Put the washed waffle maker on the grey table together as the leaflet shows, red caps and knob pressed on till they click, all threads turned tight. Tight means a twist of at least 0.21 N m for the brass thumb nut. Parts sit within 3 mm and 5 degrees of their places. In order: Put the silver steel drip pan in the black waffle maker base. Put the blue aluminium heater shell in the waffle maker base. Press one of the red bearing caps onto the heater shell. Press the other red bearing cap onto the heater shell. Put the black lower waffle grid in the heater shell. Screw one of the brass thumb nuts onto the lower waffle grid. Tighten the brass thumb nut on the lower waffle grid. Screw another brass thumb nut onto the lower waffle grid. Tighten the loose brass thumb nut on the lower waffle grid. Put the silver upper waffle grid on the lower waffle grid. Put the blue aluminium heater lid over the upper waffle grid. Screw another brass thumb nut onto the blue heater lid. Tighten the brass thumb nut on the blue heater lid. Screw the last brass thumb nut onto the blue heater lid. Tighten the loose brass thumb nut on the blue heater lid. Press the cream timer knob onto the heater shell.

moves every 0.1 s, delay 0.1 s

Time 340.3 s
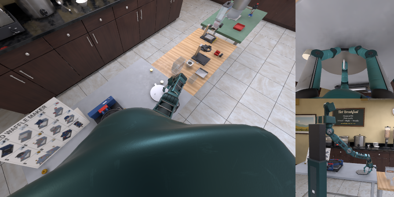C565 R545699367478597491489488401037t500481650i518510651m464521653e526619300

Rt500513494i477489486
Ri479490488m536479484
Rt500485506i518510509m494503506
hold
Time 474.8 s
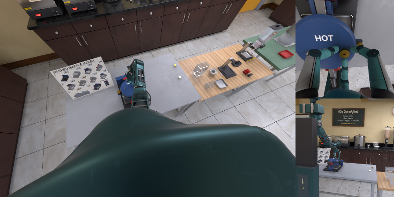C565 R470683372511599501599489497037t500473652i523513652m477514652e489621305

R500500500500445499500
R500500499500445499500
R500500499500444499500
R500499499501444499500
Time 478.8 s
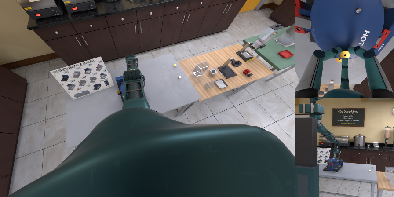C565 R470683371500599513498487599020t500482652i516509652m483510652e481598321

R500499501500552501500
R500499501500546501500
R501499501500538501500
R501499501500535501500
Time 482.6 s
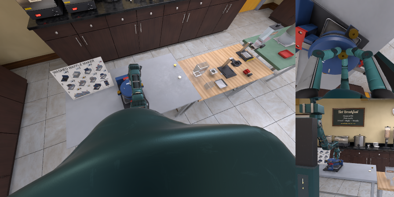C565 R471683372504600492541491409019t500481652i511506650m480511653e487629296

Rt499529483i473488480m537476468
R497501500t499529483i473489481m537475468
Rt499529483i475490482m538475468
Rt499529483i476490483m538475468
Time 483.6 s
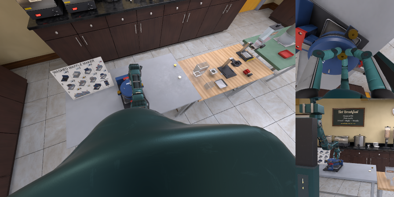C565 R471683372504600492540491409018t500481651i509505649m480512653e487629296

R496500500t499511495i492497496m516489492
R495501500499501500500t500499500i501500500m500500501
Rm499500500
R495501499t500498500i501500500m499500500
Rt500498500i500500499m499500499
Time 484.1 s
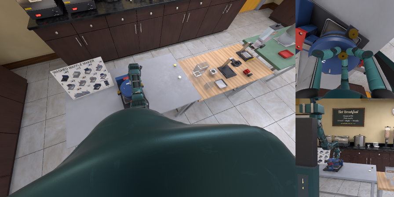C565 R471683372504600491540490409024t500479652i512507651m478513654e487629296

Rt500496500i501501499m497502499
Rt500491500i510506499m494503499
Rt500493500i512507499m496502499
Ri513507500m498501500
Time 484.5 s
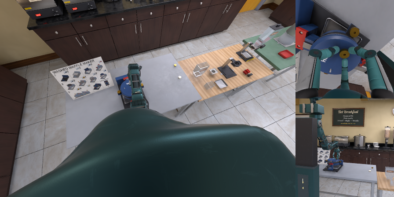C565 R470683372504600491540490409036t500473652i519511651m474515653e487629296

Rt500498501i506503501
Ri501500501
hold
R501500500
R502500500
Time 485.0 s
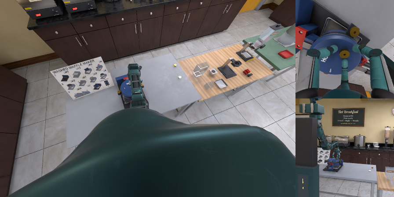C565 R470683372504600491540490409045t500469653i527516652m473515653e487629296

hold
hold
hold
R500500500500501500500t500499500i501500501m499500500
R500499500
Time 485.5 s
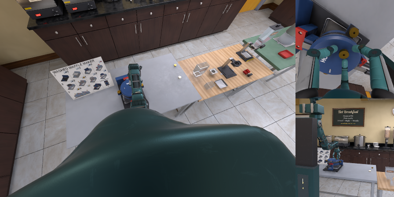C565 R471683372504600491540490409045t500469653i527515652m473515653e487629296

R500493500
R500485500
R500477500
R500473500
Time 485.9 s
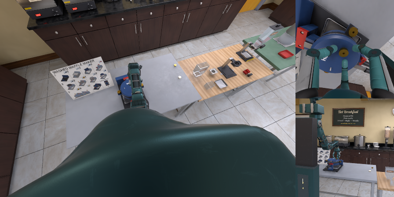C565 R471680372504600491539490408046t500469653i527516653m473516653e487629296

R499477500
R499484500
R500491500
hold
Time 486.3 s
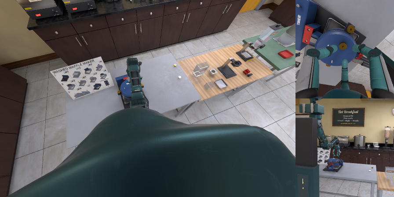C565 R471671372504600491539490408046t500469653i527516653m473516653e487627298

hold
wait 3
R499500500
hold
hold
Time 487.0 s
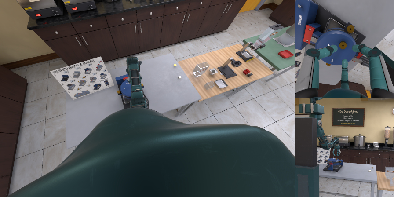C565 R470670372504600491539490408046t500469653i527516653m473516653e487627298

hold
B500500497
B499500488
B497500475
B495500461
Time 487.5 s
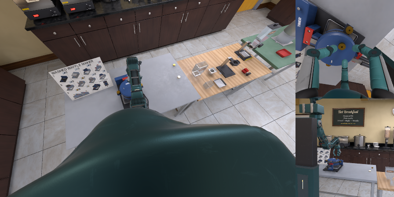C565 R471670372504600491539490408046t500469653i527516653m473516653e486627298

R502500499 B494500449
B493500440
R502500500 B492500432
B491501426
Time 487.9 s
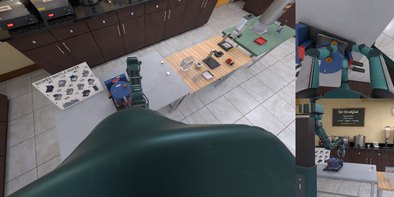C565 R471670372504600491539490408046t500469653i527516653m473516653e485627298

B490501422
B490501422
R501499499 B491501423
B492501427
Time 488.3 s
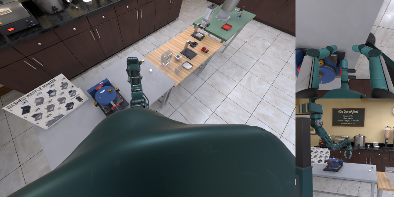C565 R471670372504600491539490408046t500469653i527516653m473516653e485627298

B492501433
B493500442
R498500500 B494500453
B495500464
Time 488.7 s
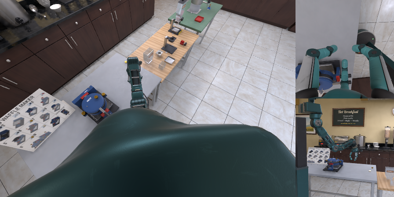C565 R471670372504600491539490408046t500469653i527516653m473516653e485627298

B497500476
R499500500 B500500489
R498500500 B507500494
B519500491
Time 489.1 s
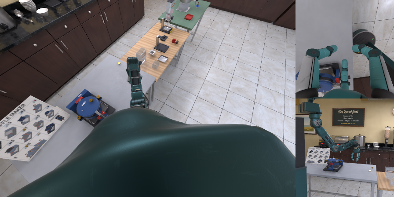C565 R470669372504600491539490408046t500469653i527516653m473516653e486627298

B534500483
B547499475
R500504506 B557498469
B561498468
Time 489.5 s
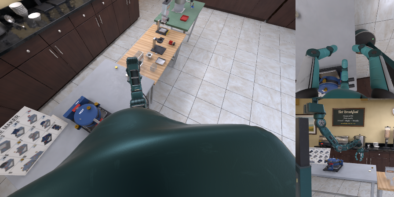C565 R470669372504600491539491408046t500469653i527516653m473516653e487627296

B560498470
B554499472
B546499476
B533499482
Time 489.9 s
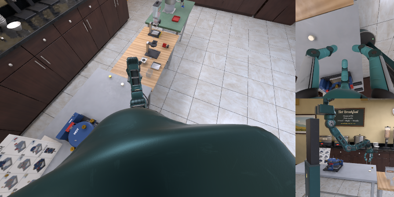C565 R471670371504599490539490408046t500469653i527516653m473516653e487627294

R500498497 B518500490
B509500502
B513500515
B526501530
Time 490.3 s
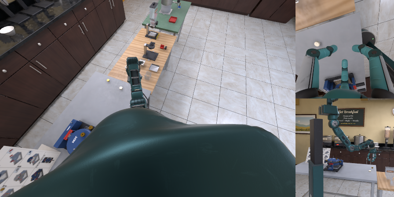C565 R470670372504599491539490408046t500469653i527516653m473516653e487627297

R497501502 B540502545
R495505507499499499500 B552502556
B559503562
B561503566
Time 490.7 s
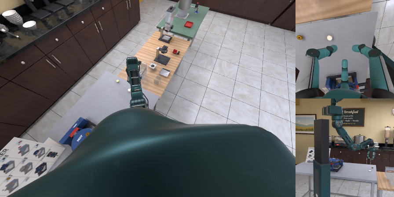C565 R470670372504600491539490409046t500469653i527516653m473516653e488627296

B560504565
B555503560
B547502550
B536501538
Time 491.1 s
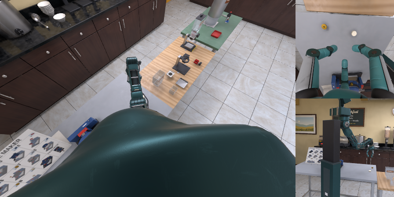C565 R470670372504599491540490409046t500469653i527516653m473516653e489627296

B522501524
R503498498
hold
R503496495
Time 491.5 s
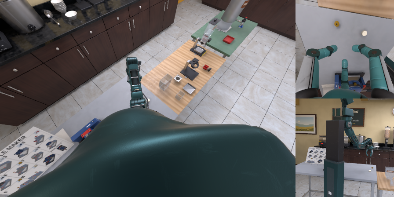C565 R471670371505599490539489409046t500469653i527516653m473516653e487627296

hold
hold
hold
hold
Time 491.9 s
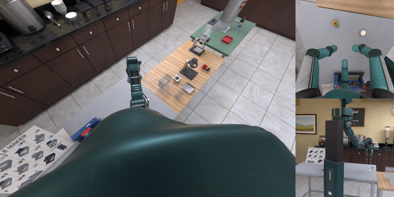C565 R470670372504599491540490409046t500469653i527516653m473516653e486627298

hold
hold
R501499499500491500500
R500501502500482500500
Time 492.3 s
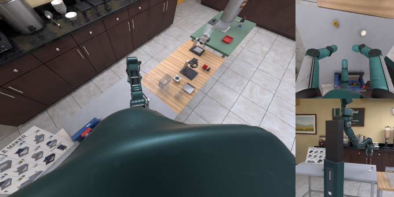C565 R470670372504599491541490409046t500469653i527516653m473516653e486627299

R500503504501471500500
R500503504501463501500
R501503504500459501500
R501502504500457501500
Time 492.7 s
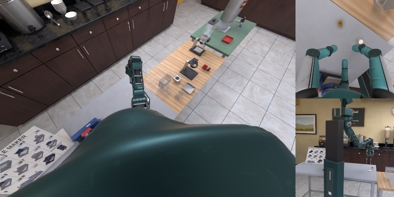C565 R471671373508600494576491436046t500469653i527516653m473516653e488626300

R501502503500456501500
R501503504501456501500
R501503506501457501500
R500503508501457501500
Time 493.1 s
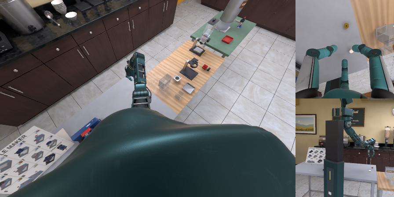C565 R471672375509600500600491495046t500469653i527516653m473516653e490620307

R500503511502457500500
R500503512504457499500
R500502509505457499500
R500501505505458498500
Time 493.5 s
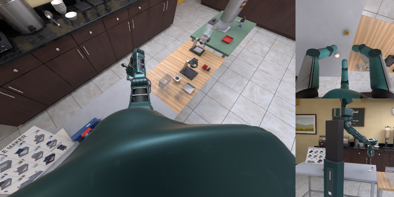C565 R471673379506599509583490554046t500469653i527516653m473516653e489607317

R500500502506458497500
R500499500506457497500
R501500499505456496500
R501500500504457495500
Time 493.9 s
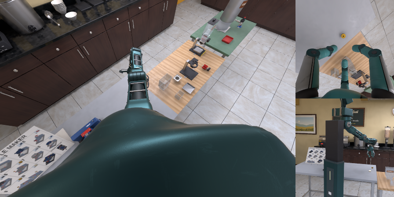C565 R471673381500598520536481592046t500469653i527516653m473516653e486600321

R501500500503457494500
R501500499502457494500
R502501498500457493500
R502502498498457493500
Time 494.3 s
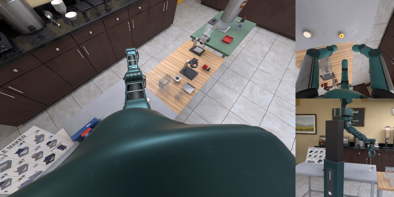C565 R472674380494597522473477594046t500469653i527516653m473516653e483600320

R502502498497457493500
R502502498496458493500
R501503498496458493500
R501504499495457493500
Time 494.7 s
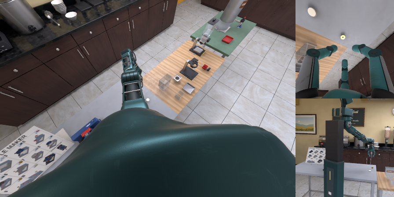C565 R473674379493599514421486560046t500469653i527516653m473516653e479600320

R501506501495457494500
R500506504495457495500
R499508508496457495500
R498510511498457496500
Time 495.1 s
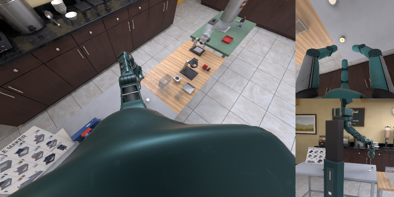C565 R473677380496600502400496502046t500469653i527516653m473516653e476602318

R498510512499457498500
R499509510500457499500
R500507508501457499500
R501507505501457500500
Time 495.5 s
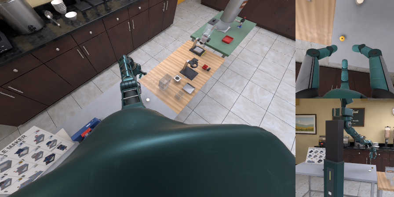C565 R473681384499600499418498442046t500469653i527516653m473516653e476608314

R501506504501458500500
R501506503502461500500
R501506503502470500500
R500506502501479500500
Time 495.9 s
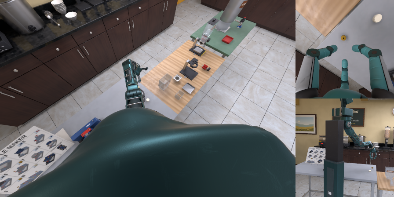C565 R473683386500600500464500407046t500469653i527516653m473516653e481619307

R500504501500489500500
hold
hold
hold
R500502500
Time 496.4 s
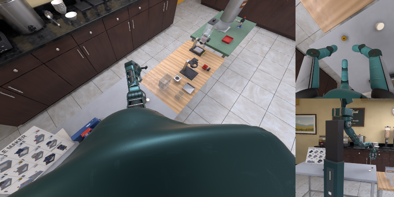C565 R473685387500600500478500403046t500469653i527516653m473516653e483620305

R500507500e500508499
R500514500e500517499
R500522500e500522499
R500527501e500522500
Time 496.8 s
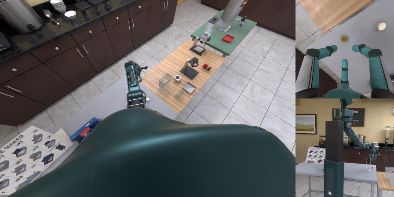C565 R473685387500600500477500403046t500469653i527516653m473516653e483619305

R500527500e500522500
R500525500e500522500
R500523500e500523499
R500522500e500523499
